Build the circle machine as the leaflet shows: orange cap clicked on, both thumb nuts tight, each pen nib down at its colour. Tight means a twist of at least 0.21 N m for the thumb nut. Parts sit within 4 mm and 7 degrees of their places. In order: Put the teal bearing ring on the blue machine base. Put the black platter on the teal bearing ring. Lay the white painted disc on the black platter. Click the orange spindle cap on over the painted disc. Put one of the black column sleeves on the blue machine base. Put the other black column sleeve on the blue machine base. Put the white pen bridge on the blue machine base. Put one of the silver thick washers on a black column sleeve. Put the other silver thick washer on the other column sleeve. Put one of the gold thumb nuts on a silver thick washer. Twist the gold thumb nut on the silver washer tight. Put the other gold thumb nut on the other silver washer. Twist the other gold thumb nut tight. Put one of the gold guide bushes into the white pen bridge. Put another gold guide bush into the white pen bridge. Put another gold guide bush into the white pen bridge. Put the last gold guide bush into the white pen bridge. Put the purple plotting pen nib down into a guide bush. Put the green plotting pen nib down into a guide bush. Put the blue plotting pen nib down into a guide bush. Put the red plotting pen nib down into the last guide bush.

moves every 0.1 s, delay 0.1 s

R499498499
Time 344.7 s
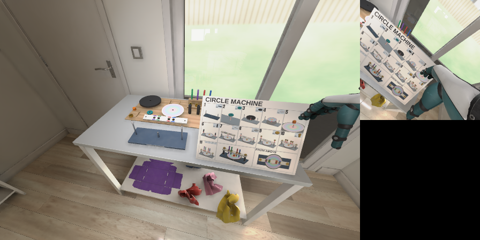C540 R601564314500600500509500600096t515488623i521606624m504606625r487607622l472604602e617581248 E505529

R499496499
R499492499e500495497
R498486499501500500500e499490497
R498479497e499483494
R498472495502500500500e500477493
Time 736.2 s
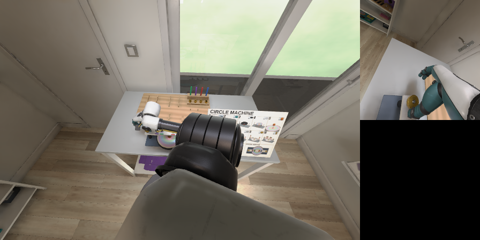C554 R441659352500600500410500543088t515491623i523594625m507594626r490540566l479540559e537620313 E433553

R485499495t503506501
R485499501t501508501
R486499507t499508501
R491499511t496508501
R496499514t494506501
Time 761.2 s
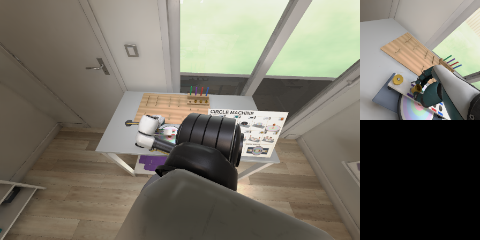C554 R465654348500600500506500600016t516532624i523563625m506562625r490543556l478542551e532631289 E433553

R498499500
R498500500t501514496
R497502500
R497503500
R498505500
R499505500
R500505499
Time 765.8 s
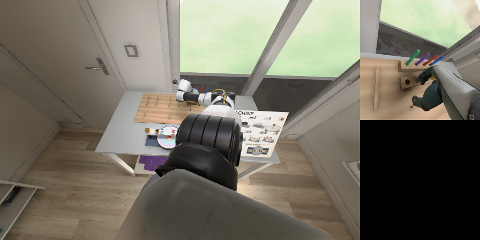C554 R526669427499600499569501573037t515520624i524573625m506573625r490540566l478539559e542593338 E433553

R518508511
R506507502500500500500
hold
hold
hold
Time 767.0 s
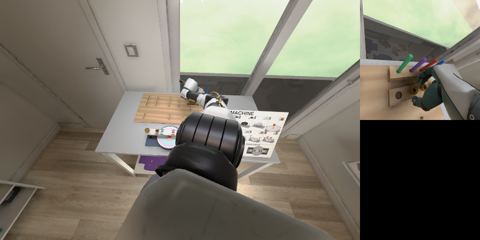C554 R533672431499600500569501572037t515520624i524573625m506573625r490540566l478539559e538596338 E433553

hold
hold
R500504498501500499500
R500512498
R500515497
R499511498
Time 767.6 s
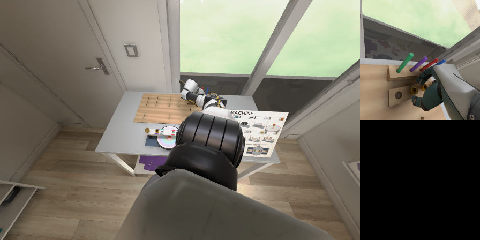C554 R533675431500600500569500572037t515520624i524573625m506573625r490540566l478539559e533600337 E433553

R499504498
hold
R500497497
hold
hold
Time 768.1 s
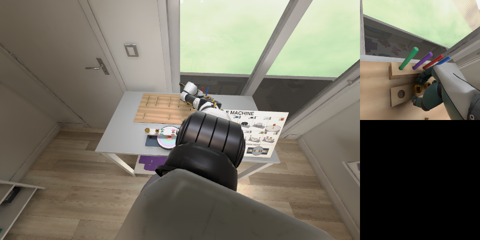C554 R533678431500600500569500572037t515520624i524573625m506573625r490540566l478539559e531601337 E433553

Rt500512500i500488500m500488500
hold
Rt500511500i500488500m500488500
Rt500501500
Rt500503499i499498499m500499499
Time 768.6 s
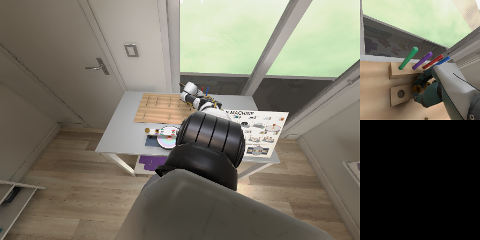C554 R533678431500600501569499572018t515529625i524562626m506561626r490540566l478539559e531601337 E433553

Rt501509497i499496498m500498498r500501498l501500498
Rt502515495i499495497m500496497r500500497
Ri499494498l501501497
Rt501514496i498491497m500493497r500500497
Rr500500497l501500498
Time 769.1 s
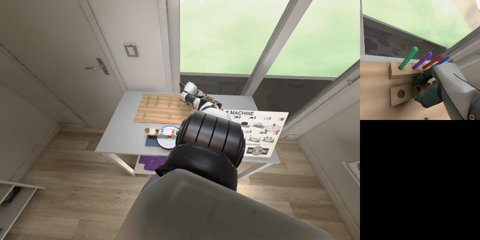C554 R533678431500600501569500572016t515531624i524563625m507562625r490540563l479540556e531601336 E433553

Rl500500498
Rt502514496i499491498r500500497l500500498
R500491498
R500482498r500501497l500501498
R494475494500502500500
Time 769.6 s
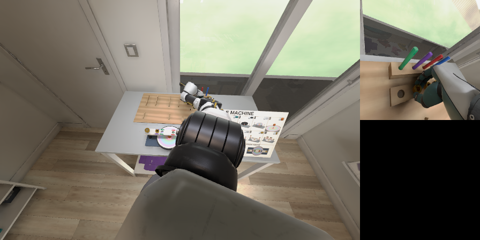C554 R533676431500600501569499572016t515531624i525562626m507561625r490540559l479540553e534599337 E433553

R483476486500505500500
R471478478500508500500t502515496r500501498l500501498
R462479472499509500500
R457477468r500501499
R455478464r500502499
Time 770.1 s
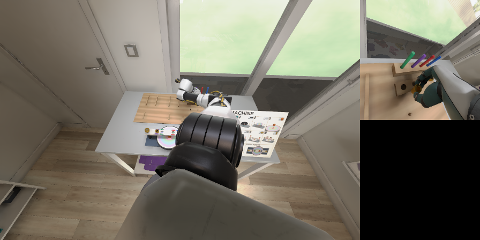C554 R520666422500600501576499565015t515531624i525562626m507561625r490542556l478542551e542593338 E433553

R456479462500498500500
R457480461500494500500
R459481459499490500500
R460482458499487500500
R462484456499485500500
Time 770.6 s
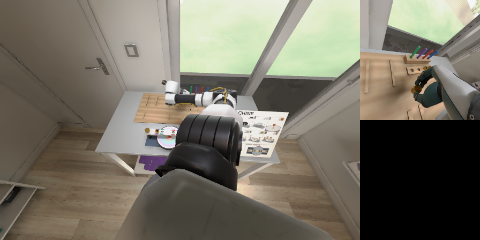C554 R502658405501600501570499571015t515531624i525562626m507561625r490543556l478542551e547588339 E433553

R463486454499484501500
R465487453499482501500
R467488451500481500500t503515496i498491497m499493498
R469490449500480500500
R471492447499480500500
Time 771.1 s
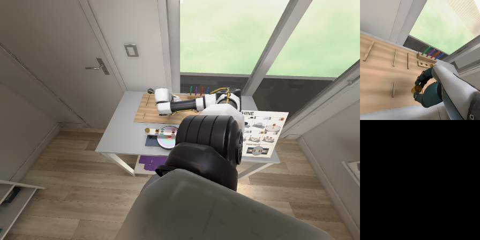C554 R486652383500600501547499588015t515531624i525562626m506561625r490543556l478542551e550594334 E433553

R474494447499481500500
R476496445500481500500
R479498445500482500500
R483500446500484500500
R487502455500487500500
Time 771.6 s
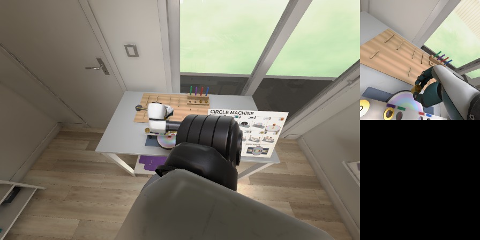C554 R474650356500600501516499599015t516530624i524562626m506560625r490543556l478542551e546619307 E433553

R492505469500491500500
R496506484500494500500
R498506494
R498504498
R498502499
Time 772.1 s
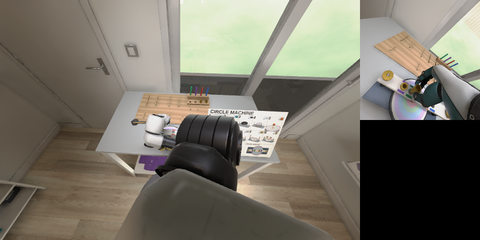C554 R473653348500600501506499600015t516530624i524562626m506560625r490543556l478542551e543626294 E433553

hold
R499500499
R499500499
hold
hold
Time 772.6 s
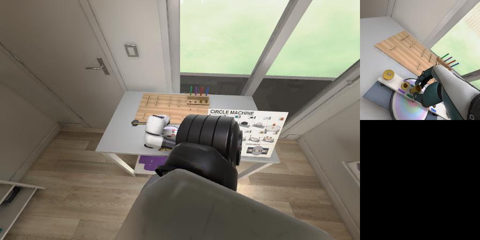C554 R472654348500600501506499600015t516530624i524562626m506560625r490543556l478542551e543626294 E433553

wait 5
R498500500
hold
hold
Rt501515495m500495498
hold
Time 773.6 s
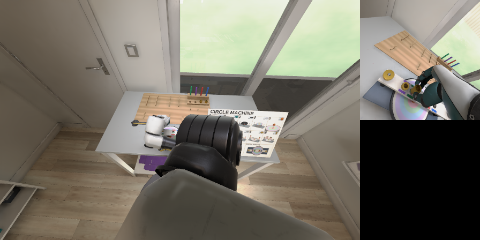C554 R472654348500600501506499600015t516531624i524562626m506560625r490543556l478542551e543626294 E433553

hold
R499500499
R499502499
R499504499
R499505499
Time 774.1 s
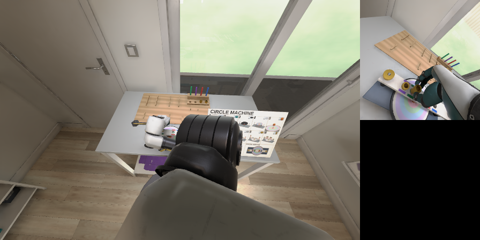C554 R472655348500600501506499600015t515531624i524562626m506561625r490543556l478542551e543626293 E433553

R499505499
R499505499
R499505499
R499505499
R500505499
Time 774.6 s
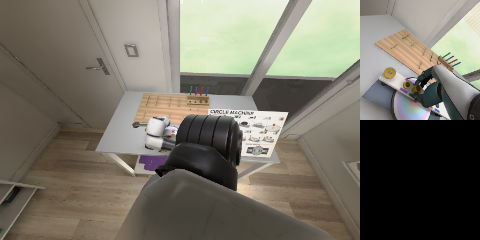C554 R472658348500600501506499600015t515531624i524562626m506561625r490543556l478542551e543626291 E433553

R500505499
R499506499
R499505499
hold
hold
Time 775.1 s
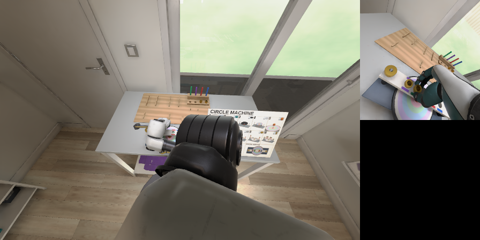C554 R473661348500600501507499600015t515531624i524562626m506561625r490543556l478542551e544627290 E433553

R499499500t502513496m500495498
R499496500t501505499i499496499m500498499
R499488503500502500500t500499500i500501500m500501500
R500479510500504500500t500498500i500503500m500503500
R504478526500507500500t500496500i500505500m500505500
R509483542500511500500t500490500i500512500m500513500r500498504l500499503
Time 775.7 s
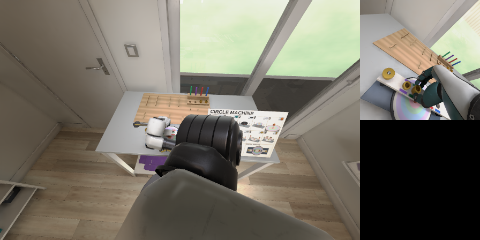C554 R473656350500600501510499600021t515527625i524564626m506563625r490543556l478542551e545624299 E433553

R516491554500515500500t500493499i500510500m500510500
R521497558500517499500i499506500r500498507l501498506
R526503555500519499500t500502500i499501500r500500504l500499504
R529506551500521500500t500503500r500500504l500500503
R533508545500522500500l500500502
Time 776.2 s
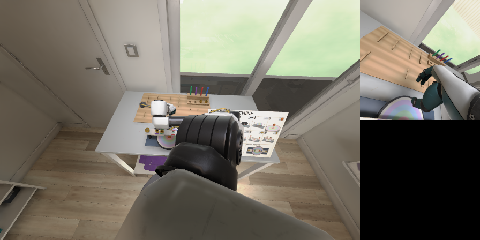C554 R484655377500600500539500592040t515519624i524574626m506574625r490541563l478540557e552597330 E433553

R536510542500521500500r500500502
R540512539500521500500r500500502
R543513538501521500500l501500501
R547512535501521500500r500499501
R549512531500520500500
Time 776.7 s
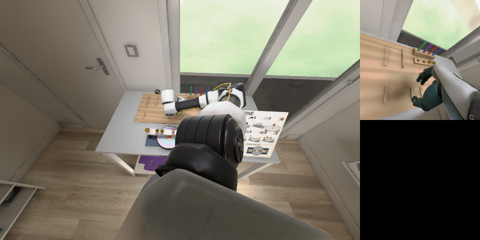C554 R504662396499600500568500573039t515520624i524574626m506574625r490541566l479540559e552580340 E433553

R552510528500518499500l500499501
R553510525500517499500
R549507520500514500500
R541504514500511500500
R524500508
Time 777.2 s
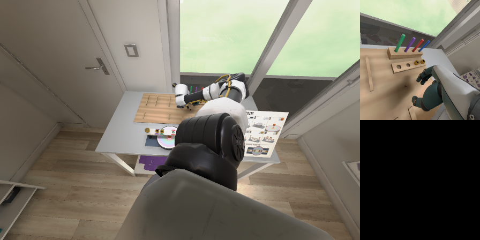C554 R527667408499600500585501553039t515520624i524574626m506574625r490540566l479539560e551573343 E433553

hold
hold
hold
hold
R500497498
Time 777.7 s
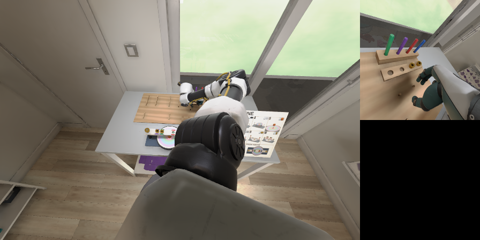C554 R529667409500600500586500552039t515520624i524574626m506574625r490540566l479539560e552573343 E433553

R501496497
hold
hold
R500497498500501500500
hold
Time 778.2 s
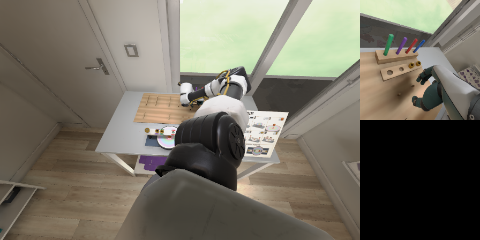C554 R530667409500600500586500551039t515520624i524574626m506574625r490540566l479539560e551571344 E433553

hold
B499499501
B494496506
R500497498 B486492514
B479488521
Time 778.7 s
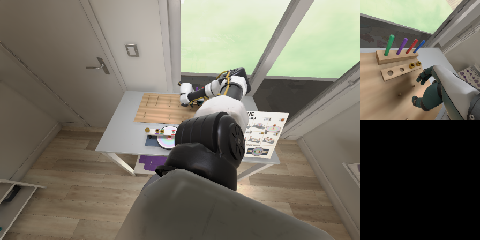C554 R531667409500600500586500551039t515520624i524574626m506574625r490540566l479539560e553572343 E433553

B473484527
B469481531
B466480534
B465479536
B465479535
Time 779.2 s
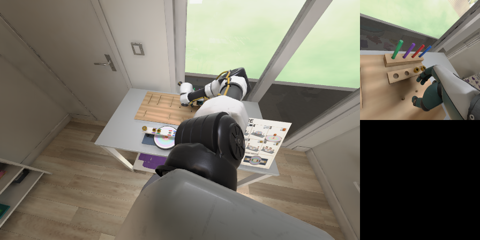C554 R530667409500600500586500551039t515520624i524574626m506574625r490540566l479539560e550572343 E433553

B467480533
B472483528
B478487523
B484491516
B492495509
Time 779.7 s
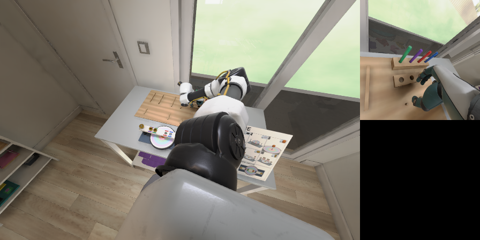C554 R529667409500600500586500551039t515520624i524574626m506574625r490540566l479539560e550571343 E433553

hold
hold
hold
hold
hold
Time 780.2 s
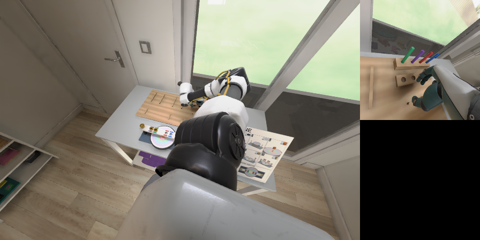C554 R530667409500600500586500551039t515520624i524574626m506574625r490540566l479539560e551571344 E433553

hold
hold
hold
R501497499
R511498502500502500500
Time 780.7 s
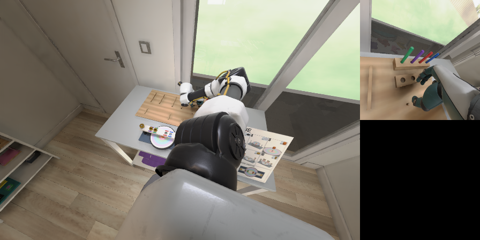C554 R530667409500600500586500551039t515520624i524574626m506574625r490540566l479539560e551571344 E433553

R523499505500504499500
R536500509500506499500
R542500510500507500500
R541499509500507500500
R533498506501506500500
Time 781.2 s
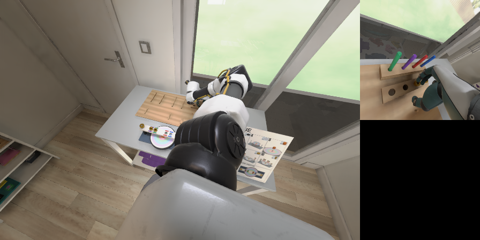C554 R545669414500600500590500543039t515520624i524574626m506574625r490540566l479539560e551569344 E433553

R521501502
R510505499500502499500
R502505497
R499502497500501500500
R499498498
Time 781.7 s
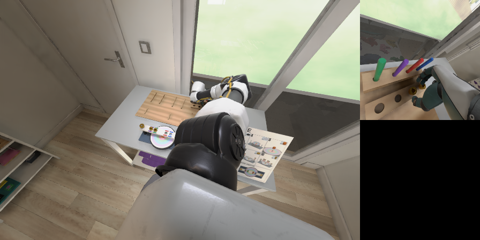C554 R551671414500600499592500539039t515520624i524574626m506574625r490540566l479539560e553577340 E433553

hold
hold
R499505499501500500500
R499513499
R498516498
R498512498
